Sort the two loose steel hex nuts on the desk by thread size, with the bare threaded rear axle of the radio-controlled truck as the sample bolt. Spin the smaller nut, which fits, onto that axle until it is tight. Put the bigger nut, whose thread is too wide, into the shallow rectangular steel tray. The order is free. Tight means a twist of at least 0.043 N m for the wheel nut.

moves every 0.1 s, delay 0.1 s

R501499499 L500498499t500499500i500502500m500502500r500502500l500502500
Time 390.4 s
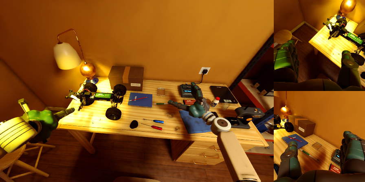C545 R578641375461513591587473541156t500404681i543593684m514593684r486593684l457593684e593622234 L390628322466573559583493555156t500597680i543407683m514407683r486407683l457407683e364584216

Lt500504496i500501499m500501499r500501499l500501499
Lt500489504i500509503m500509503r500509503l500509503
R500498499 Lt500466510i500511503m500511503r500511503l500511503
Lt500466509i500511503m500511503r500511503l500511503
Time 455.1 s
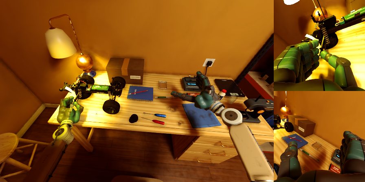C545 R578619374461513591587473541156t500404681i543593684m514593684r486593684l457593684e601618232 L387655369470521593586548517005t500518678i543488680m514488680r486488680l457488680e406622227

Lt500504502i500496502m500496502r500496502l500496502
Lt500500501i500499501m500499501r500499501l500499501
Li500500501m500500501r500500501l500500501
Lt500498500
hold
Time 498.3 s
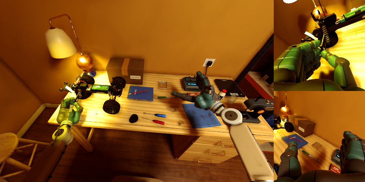C545 R578619374461513591587473541156t500404681i543593684m514593684r486593684l457593684e601618232 L386657369471521593586548516000t500520682i543494679m514494679r486494679l457494679e405622227

hold
Lt500494495i500491502m500491502r500491502l500491502
Lt500501496i500490503m500490503r500490503l500490503
Lt500507497i500489503m500489503r500489503l500489503
Lt500511498i500488503m500488503r500488503l500488503
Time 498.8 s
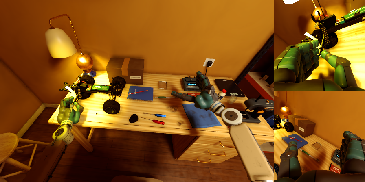C545 R578619374461513591587473541156t500404681i543593684m514593684r486593684l457593684e601618232 L387655369471521593586548516007t500519679i543487681m514487681r486487681l457487681e405622227

Lt500507501i500494502m500494502r500494502l500494502
Lt500501502i500500501m500500501r500500501l500500501
Lt500497502
Li500503500m500503500r500503500l500503500
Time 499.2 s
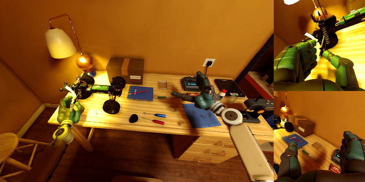C545 R578619374461513591587473541156t500404681i543593684m514593684r486593684l457593684e601618232 L387656369470521593586548517020t500526680i543480683m514480683r486480683l457480683e406622227

L500498499
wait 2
Lt500499500
hold
L500501499
L500502499
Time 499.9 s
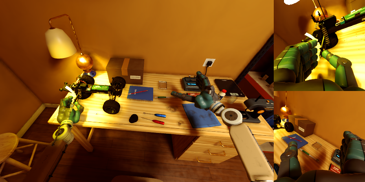C545 R578619374461513591587473541156t500404681i543593684m514593684r486593684l457593684e601618232 L387656369470521593586548517015t500523680i543482683m514482683r486482683l457482683e406622227

L500501499
hold
hold
hold
Lt500488499i500514495m500514495r500514495l500514495
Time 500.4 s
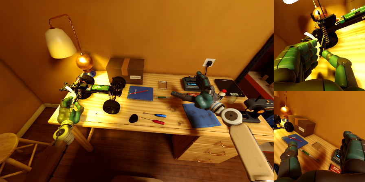C545 R578619374461513591587473541156t500404681i543593684m514593684r486593684l457593684e601618232 L387657369470521593586548517015t500523680i543482683m514482683r486482683l457482683e406622227

hold
Li500513494m500513494r500513494l500513494
Lt500487497i500513494m500513494r500513494l500513494
Lt500483495i500513494m500513494r500513494l500513494
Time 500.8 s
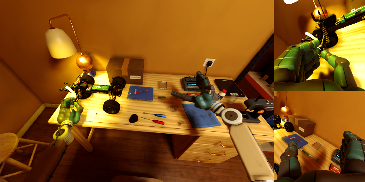C545 R578619374461513591587473541156t500404681i543593684m514593684r486593684l457593684e601618232 L386656369470521593586548517002t500519681i543491680m514491680r486491680l457491680e406622227

Lt500481493i500513493m500513493r500513493l500513493
Lt500479490i500513493m500513493r500513493l500513493
Lt500478489
Lt500478490i500513493m500513493r500513493l500513493
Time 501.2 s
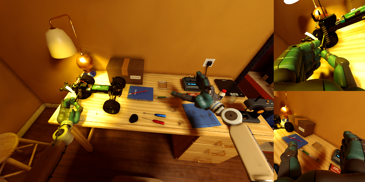C545 R578619374461513591587473541156t500404681i543593684m514593684r486593684l457593684e601618232 L386656369471521593586549516000t500518681i543494679m514494679r486494679l457494679e406622227

hold
Li500513493m500513493r500513493l500513493
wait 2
L502500504
L502499504
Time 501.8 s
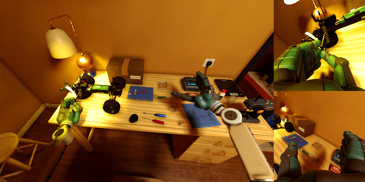C545 R578619375461513591587473541156t500404681i543593684m514593684r486593684l457593684e601618233 L386656369471521593586549516000t500515679i543495678m514495678r486495678l457495678e405622228

hold
L502498504
L502497504
L502496504
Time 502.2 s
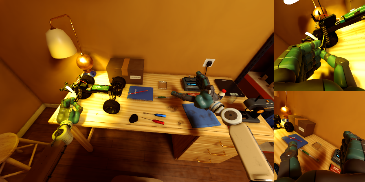C545 R578619375461513591587473541156t500404681i543593684m514593684r486593684l457593684e601618233 L386656369471521593586549516000t500515679i543495678m514495678r486495678l457495678e405622227

hold
hold
hold
hold
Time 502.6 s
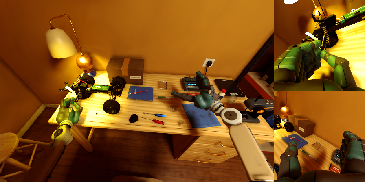C545 R578619375461513591587473541156t500404681i543593684m514593684r486593684l457593684e601618233 L386655369471521593586549516000t500515680i543497677m514497677r486497677l457497677e405622227

hold
hold
Lt500503499i500487506m500487506r500487506l500487506
Lt500509500i500487506m500487506r500487506l500487506
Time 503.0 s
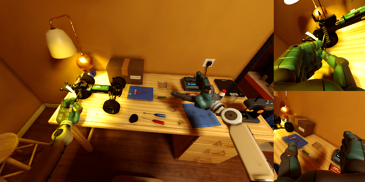C545 R578619375461513591587473541156t500404681i543593684m514593684r486593684l457593684e601618233 L386655369471522593586549516000t500514679i543500675m514500676r486500675l457500675e405622227

Lt500508501i500487506m500487506r500487506l500487506
Li500486505m500486505r500486505l500486505
Li500486504m500486504r500486504l500486504
L500498497i500493502m500493502r500493502l500493502
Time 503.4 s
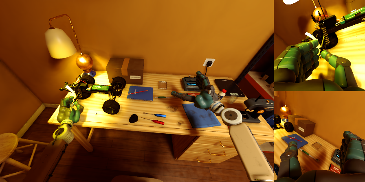C545 R578619374461513591587473542156t500404681i543593684m514593684r486593684l457593684e601618232 L387655370470521593586548516009t500520680i543485682m514485682r486485682l457485682e405622227

R500498498 Li500501500m500501500r500501500l500501500
Lt500501500i500505499m500505499r500505499l500505499
hold
Lt500501500
